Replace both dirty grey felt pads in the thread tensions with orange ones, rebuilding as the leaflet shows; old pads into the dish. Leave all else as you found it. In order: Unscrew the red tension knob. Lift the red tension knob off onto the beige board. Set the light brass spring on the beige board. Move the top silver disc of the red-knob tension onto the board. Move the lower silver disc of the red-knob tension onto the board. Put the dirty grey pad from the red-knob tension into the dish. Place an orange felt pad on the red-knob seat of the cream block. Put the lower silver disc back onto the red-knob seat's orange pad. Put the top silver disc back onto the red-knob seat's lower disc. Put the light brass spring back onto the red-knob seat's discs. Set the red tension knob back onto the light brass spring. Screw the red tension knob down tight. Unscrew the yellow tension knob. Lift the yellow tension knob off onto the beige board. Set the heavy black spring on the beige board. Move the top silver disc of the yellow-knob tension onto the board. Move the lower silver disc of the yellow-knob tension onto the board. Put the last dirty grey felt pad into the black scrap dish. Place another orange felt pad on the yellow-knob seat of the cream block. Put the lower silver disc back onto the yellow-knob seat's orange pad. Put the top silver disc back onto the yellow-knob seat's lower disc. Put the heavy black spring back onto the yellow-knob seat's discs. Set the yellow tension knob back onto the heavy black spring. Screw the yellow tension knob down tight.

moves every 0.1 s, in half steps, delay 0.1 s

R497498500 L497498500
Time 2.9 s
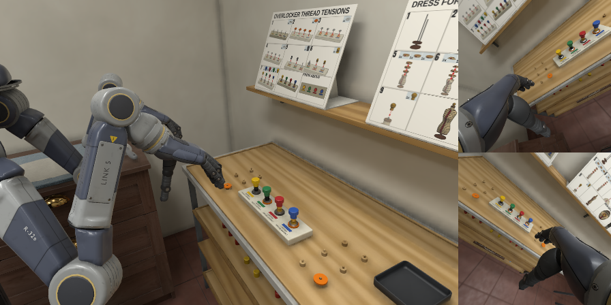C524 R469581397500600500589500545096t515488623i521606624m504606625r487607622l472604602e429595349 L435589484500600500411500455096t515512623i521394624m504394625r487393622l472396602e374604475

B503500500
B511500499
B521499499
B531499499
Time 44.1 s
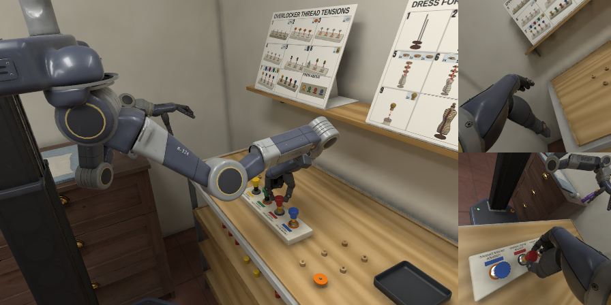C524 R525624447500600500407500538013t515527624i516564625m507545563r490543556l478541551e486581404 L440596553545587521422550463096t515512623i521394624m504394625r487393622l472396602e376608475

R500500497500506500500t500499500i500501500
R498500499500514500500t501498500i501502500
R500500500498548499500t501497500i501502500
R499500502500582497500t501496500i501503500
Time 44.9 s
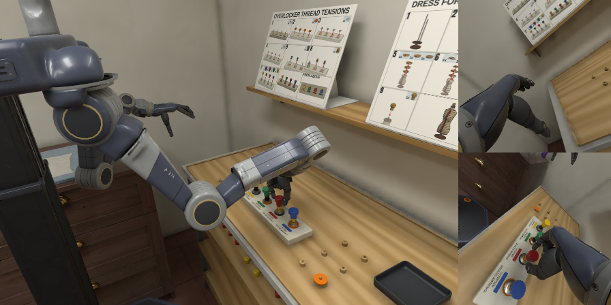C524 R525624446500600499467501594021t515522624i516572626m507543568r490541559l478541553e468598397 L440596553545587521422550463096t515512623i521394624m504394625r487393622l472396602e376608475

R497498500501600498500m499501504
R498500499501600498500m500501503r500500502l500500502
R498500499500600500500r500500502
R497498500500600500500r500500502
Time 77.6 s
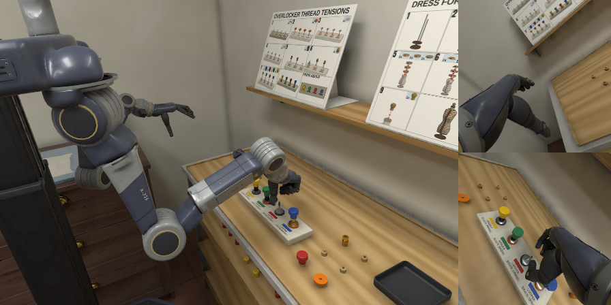C524 R525626447495600506557498582017t517525607i517570608m506543574r490540566l478538560e451606391 L440596553545587521422550463096t515512623i521394624m504394625r487393622l472396602e376608475

Rt500500499m501500500l501501500
R498500499
R498508499
R498520499
R498532499
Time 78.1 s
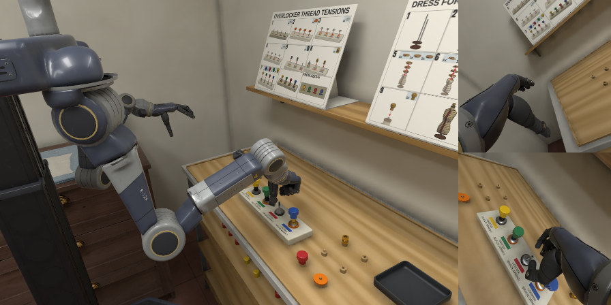C524 R525627447495600506557498582017t517525606i517570608m507543574r490540566l479539560e450606391 L440596553545587521422550463096t515512623i521394624m504394625r487393622l472396602e376608475

R498540499
R498538499
R498528499
R498516499
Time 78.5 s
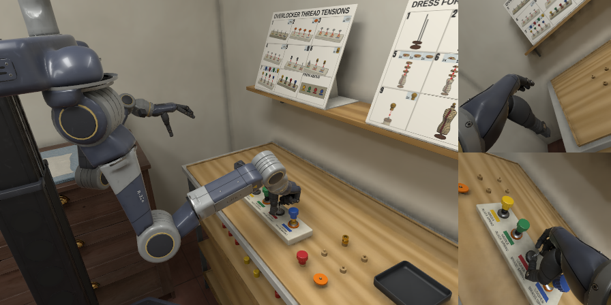C524 R525636447495600506557498582017t517525606i517570608m507543574r490540566l479539560e447607391 L440596553545587521422550463096t515512623i521394624m504394625r487393622l472396602e376608475

R498508499
hold
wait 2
Rt500505500i500495499
R497500500
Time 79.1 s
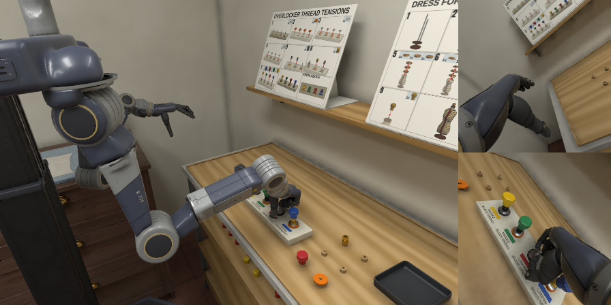C524 R525637447495600506557498582017t517525606i517570608m507543574r490540566l479539560e447607391 L440596553545587521422550463096t515512623i521394624m504394625r487393622l472396602e376608475

Ri500495500
R500500500i500495500
Ri500495500
R498500499t500499499i500499499
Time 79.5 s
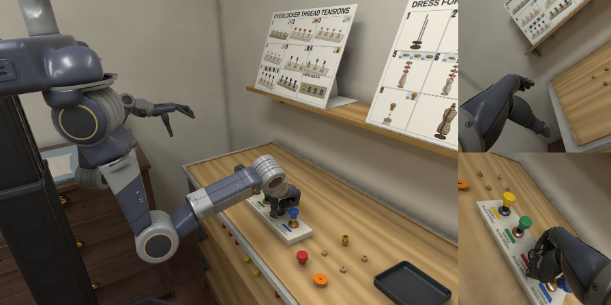C524 R525637447495600506557497582010t517529606i518564608m507543574r490540566l479539560e447607391 L440596553545587521422550463096t515512623i521394624m504394625r487393622l472396602e376608475

Rt501503498i501496497m500500498r500500498l500500498
Rt501507497i501493496m500500497r500500497
Rt501508497m500500497l500500497
Rt501509496i502490496m500500497r500500497
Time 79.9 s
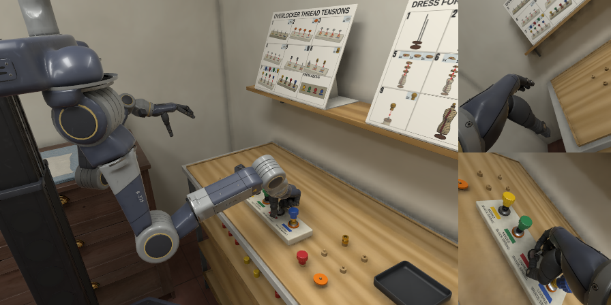C524 R525637447495600506557498582010t518529606i518564607m507543573r490540564l479539558e447607391 L440596553545587521422550463096t515512623i521394624m504394625r487393622l472396602e376608475

Rm500500497r500500497l501500498
Rt500509496m500500497l501501498
Rm500500497r500500497l501501498
hold
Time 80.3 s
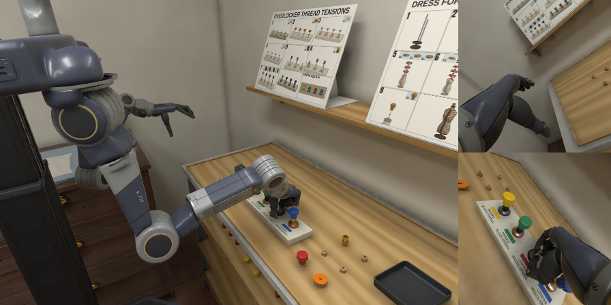C524 R525637447495600506557498582010t518529606i518564608m507544568r490540560l479540555e447607391 L440596553545587521422550463096t515512623i521394624m504394625r487393622l472396602e376608475

Rm500500497r500501497l500500498
R498496499
R498490499m500500497l500500498
R500480500
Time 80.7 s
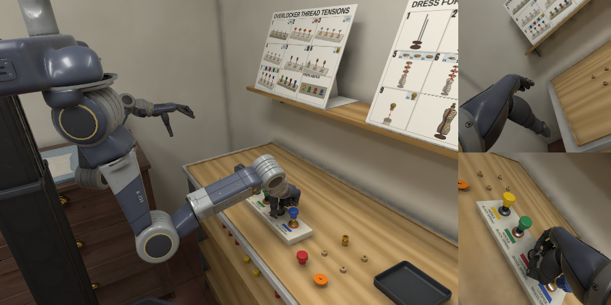C524 R525637447495600506557498582010t517529607i518564608m507544565r490541558l479540553e447607391 L440596553545587521422550463096t515512623i521394624m504394625r487393622l472396602e376608475

R498472499m500501498r499501499l500501498
R498462499
R498452499
R503450490t501509496r500501499e525494492
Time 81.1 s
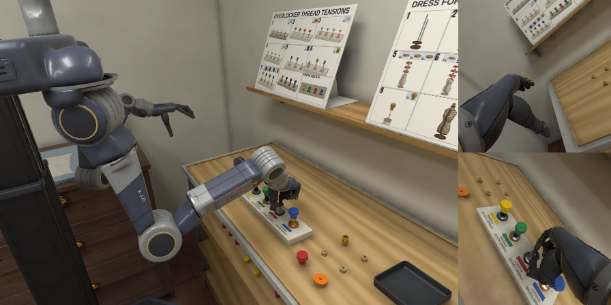C524 R525630447495600506557498582010t517529607i518564608m507544563r490542557l478541551e448607391 L440596553545587521422550463096t515512623i521394624m504394625r487393622l472396602e376608475

R514458472
R525468453
R534478437
R539486428
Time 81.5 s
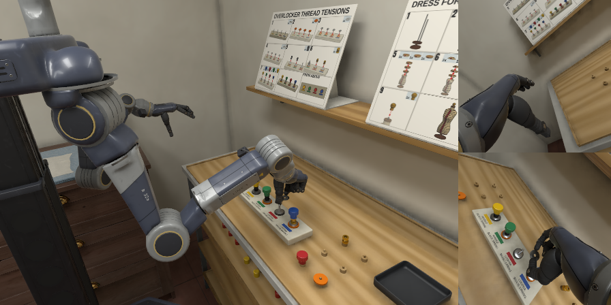C524 R529622440495600506557497582010t517529607i518564608m507545563r490543556l478541551e454605389 L440596553545587521422550463096t515512623i521394624m504394625r487393622l472396602e376608476

R541492425
R540504426
R537516426
R537524429
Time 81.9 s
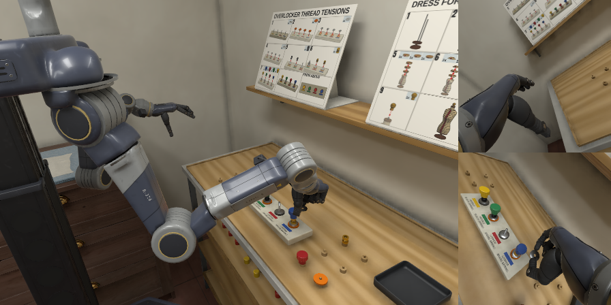C524 R539622421495600507557497582010t517529607i518564608m507545563r490543556l478541551e460602385 L440596553545587521422550463096t515512623i521394624m504394625r487393622l472396602e376608476

R536532431
R531530440
R522526456
R514516475
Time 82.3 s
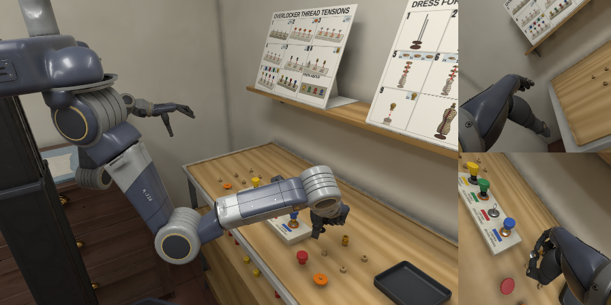C524 R546628409495600507557497582010t517529607i518564608m507545563r490543556l478541551e463601382 L440596553545587521422550463096t515512623i521394624m504394625r487393622l472396602e376608476

R505508488
R501504496
hold
hold
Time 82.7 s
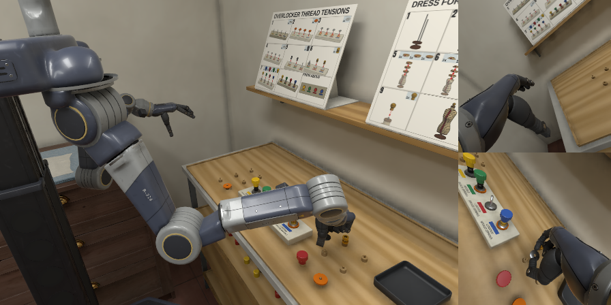C524 R547631406495600507557498582010t517529607i518564608m507545563r490543556l478541551e464600381 L440596553545587521422550463096t515512623i521394624m504394625r487393622l472396602e376608476

R497498500
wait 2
R497516500
R497532500
R497538500
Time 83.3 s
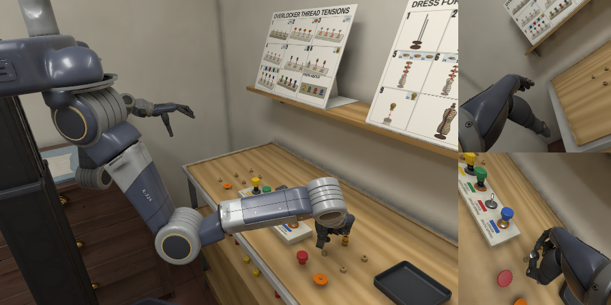C524 R547634406495600506557498582010t517529607i518564608m507545563r490543556l478541551e463600382 L440596553545587521422550463096t515512623i521394624m504394625r487393622l472396602e376608476

R497538500
R499530502
R499518502
R497510500
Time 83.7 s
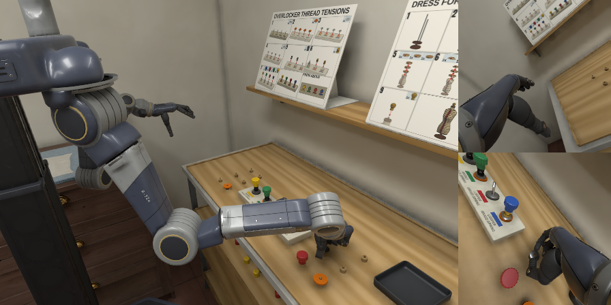C524 R547641407495600506557498582010t517529607i518563608m507545563r490543556l478541551e462601382 L440596553545587521422550463096t515512623i521394624m504394625r487393622l472396602e376608476

R498506499
R498502499
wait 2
Rt501505497i501495498
R499498502500498500500t499500500i500499500
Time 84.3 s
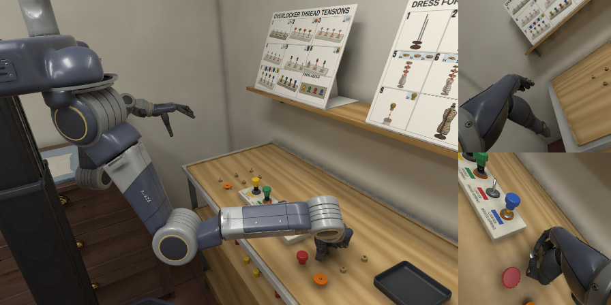C524 R547642406495600506557498582010t517529607i518563608m507545563r490543556l478541551e462601382 L440596553545587521422550463096t515512623i521394624m504394625r487393622l472396602e376608476

Rt500498500i500502500
R498498499t499496501i499503500
R498498499t500495500i500505500
Ri499505500m500499505r500500503l500500503
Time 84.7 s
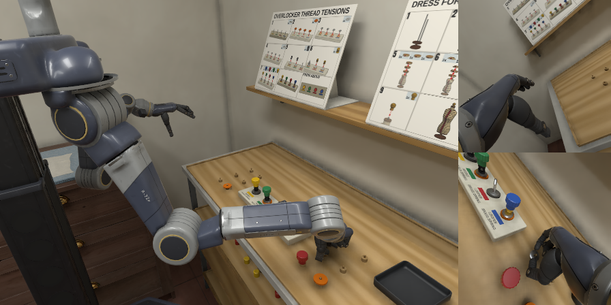C524 R547642407495600506556498583014t517526607i518566608m507545563r490543556l478541551e462601382 L440596553545587521422550463096t515512623i521394624m504394625r487393622l472396602e376608476

Rm500500506r500499504l500499503
Rm500500506r500498507l501498506
R497494500m500500506r500499504l500499504
R497488500m500499505r500501503l500500503
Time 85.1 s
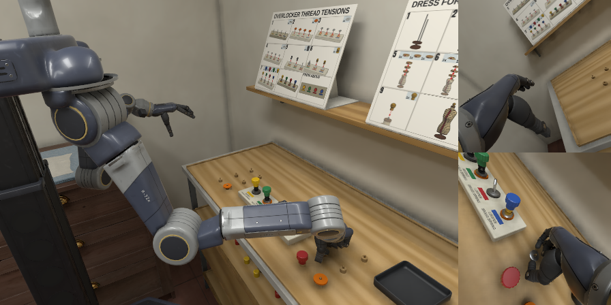C524 R547642407495600506556498583018t517524607i517570608m507544569r490541560l478540554e462601382 L440596553545587521422550463096t515512623i521394624m504394625r487393622l472396602e376608476

R498480499r500500502l500500502
R498470499r500500502
R498458499
R493454508m500500501r500499501l500500501
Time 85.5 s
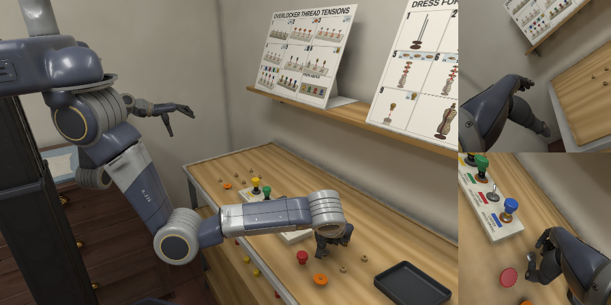C524 R547638406495600506556498583018t517524607i517570608m507543573r490541564l478540558e463601382 L440596553545587521422550463096t515512623i521394624m504394625r487393622l472396602e376608476

R483460525r500499501
R474464546
R468462559r500500501l501500501
R462460565r500500501
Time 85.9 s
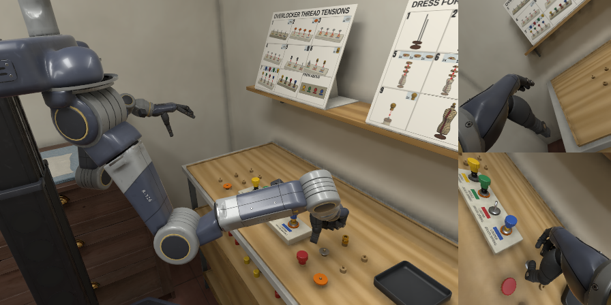C524 R543628414495600506556498583018t517524607i517570608m507543574r490540565l478540559e461602384 L440596553545587521422550463096t515512623i521394624m504394625r487393622l472396602e376608476

R460462568
R458472570
R457486574
R457500574
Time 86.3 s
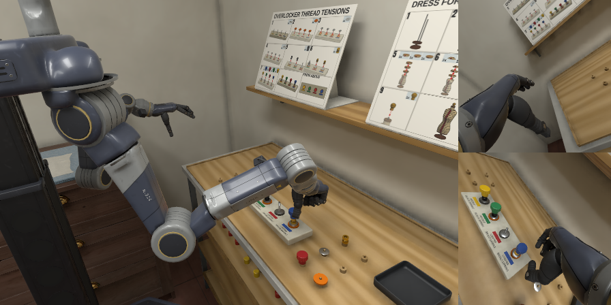C524 R535621429495600506556498583018t517524607i517570608m507543574r490540566l479539560e457604388 L440596553545587521422550463096t515512623i521394624m504394625r487393622l472396602e376608476

R459510573
R464514564
R471516546
R481516528503502500500
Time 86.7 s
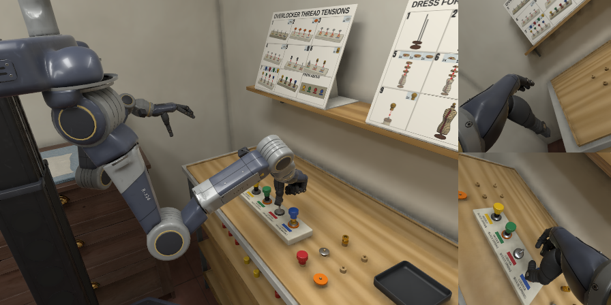C524 R526623444495600506556498583018t517524607i517570608m507543574r490540566l479539560e452606391 L440596553545587521422550463096t515512623i521394624m504394625r487393622l472396602e376608476

R491510513
R496504505500500500500
hold
R498500499
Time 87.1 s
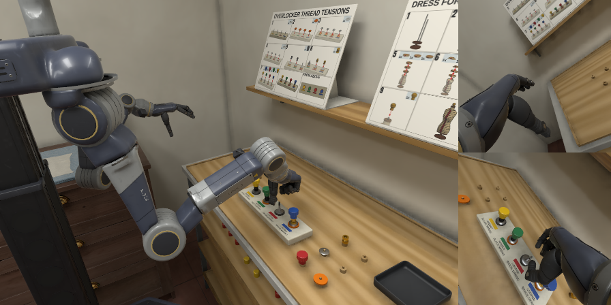C524 R525626447495600507557497582018t517524607i517570608m507543574r490540566l479539560e451606391 L440596553545587521422550463096t515512623i521394624m504394625r487393622l472396602e376608476

hold
hold
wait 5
R500510497
R500522497
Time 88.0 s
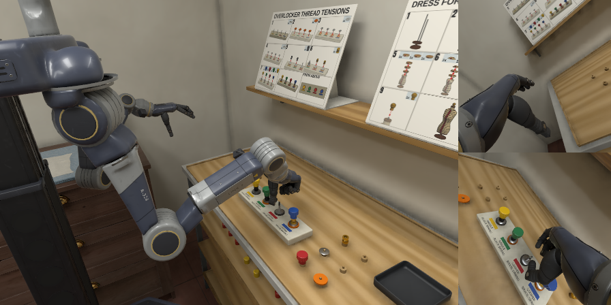C524 R525626447495600507557497582018t517524607i517570608m507543574r490540566l479539560e451606391 L440596553545587521422550463096t515512623i521394624m504394625r487393622l472396602e376608476

R498534499
R497542500
R497538500
R498528499
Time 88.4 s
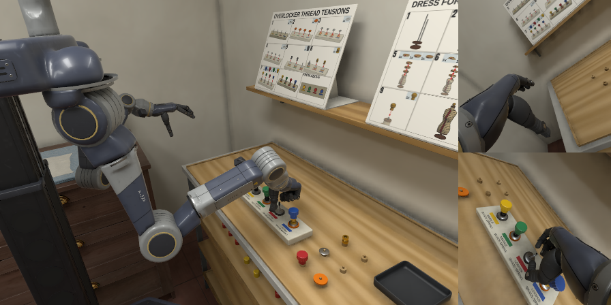C524 R525633447495600507557497582018t517524607i517570608m507543574r490540566l479539560e448607391 L440596553545587521422550463096t515512623i521394624m504394625r487393622l472396602e376608476

R498518499
R498510499
R498504499
hold
